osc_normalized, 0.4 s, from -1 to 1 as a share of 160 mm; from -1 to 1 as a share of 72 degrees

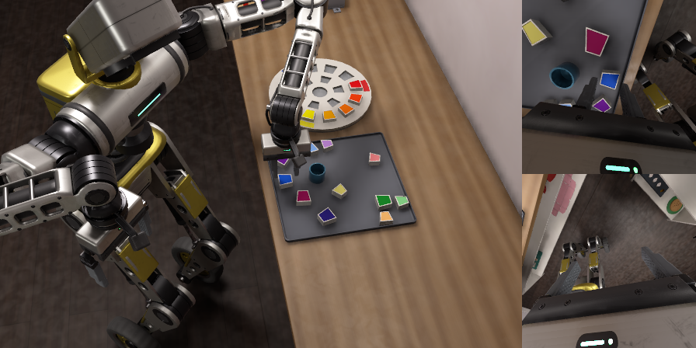R 279 -291 292, 0 0 -100, 0 -100 0, 110. L 337 181 54, 0 0 -100, -79 -61 0, 41. Base. Camera 779 -609 1172, -34 52 -78, 85 52 -3

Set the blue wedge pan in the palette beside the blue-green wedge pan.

[0.000, 0.000, 0.000, 0.000, 0.000, 0.000, -1.00, 0.000, 0.000, -0.152, 0.000, 0.000, 0.000, 0.25, 0.000, 0.000, 0.000]
